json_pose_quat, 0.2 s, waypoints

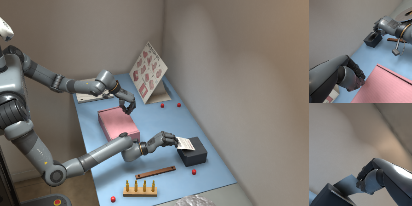R 744 -284 992, 91 -16 -37, 36 -7 93, 0, tips 17 42 123, 24 54 124, 6 54 125, -13 48 119. L 588 -21 1014, 1 0 -100, -96 29 -1, 0, tips 16 -42 123, 24 -53 125, 6 -53 124, -13 -51 121. Base. Camera 229 -1274 2059, 30 74 -60, 94 -35 4
{"right": {"position": [0.744, -0.284, 0.992], "rotation": [0.430, 0.636, 0.530, 0.360], "gripper": 0.000, "thumb": [0.017, 0.042, 0.123], "index": [0.024, 0.054, 0.124], "middle": [0.006, 0.054, 0.125], "ring": [-0.013, 0.048, 0.119]}, "left": {"position": [0.588, -0.021, 1.014], "rotation": [0.005, -0.597, 0.802, -0.001], "gripper": 0.000, "thumb": [0.016, -0.042, 0.123], "index": [0.024, -0.053, 0.125], "middle": [0.006, -0.053, 0.124], "ring": [-0.013, -0.051, 0.121]}, "base": [0.000, 0.000, 0.000]}

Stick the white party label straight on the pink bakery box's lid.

{"right": {"position": [0.713, -0.260, 1.019], "rotation": [0.427, 0.631, 0.536, 0.364], "thumb": [0.019, 0.059, 0.116], "index": [0.023, 0.045, 0.120], "middle": [0.006, 0.048, 0.122]}, "left": {"position": [0.588, -0.020, 1.014], "rotation": [0.004, -0.597, 0.803, -0.002], "thumb": [0.017, -0.045, 0.122], "index": [0.024, -0.050, 0.124]}}
